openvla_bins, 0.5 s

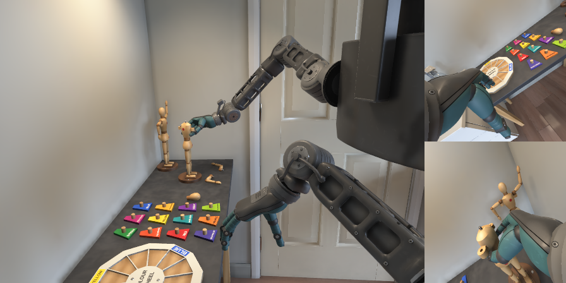R -110 -38 1222, -59 64 -49, -73 -17 66, 23, tips 15 20 124, 15 71 125, 7 44 63, -10 42 56. L 91 219 611, 5 95 31, 99 0 -16, 96, tips 15 12 123, 21 -106 124, 4 -106 125, -13 -107 122. Camera 524, -5 -96 -28

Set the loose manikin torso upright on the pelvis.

128 129 128 128 128 128 55 127 114 131 127 143 132 128 128 128 128 128 128 128 128 128 128 128 128 255 128 128 128 128 128 128 128 128 128 128 128 128
